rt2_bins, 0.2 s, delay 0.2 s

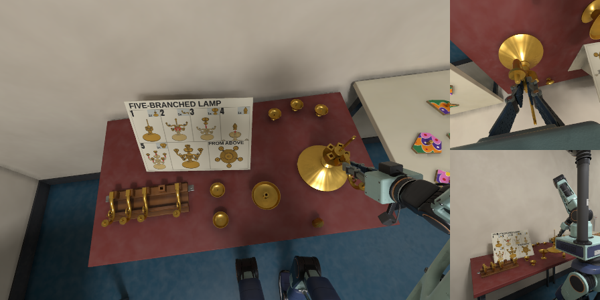R 435 -183 188, 59 7 -80, -11 99 0, 11. Base. Camera 214 183 814, 43 3 -90, -2 -100 -4

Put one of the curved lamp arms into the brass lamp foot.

0 128 128 120 128 128 128 255 128 128 128
